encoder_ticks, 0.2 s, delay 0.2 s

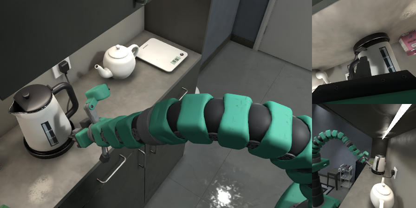R joints -5 16 -11 22 42 -3 -7, 797 155 86, 79 3 -61, 8 99 15, 0. Torso joints 393. Camera 267 493 882, 36 -56 -74, -82 -57 3
1990,2224,1921,2301,2522,2015,1972,0,393

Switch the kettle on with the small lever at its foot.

2006,2225,1905,2297,2540,2022,1967,0,393
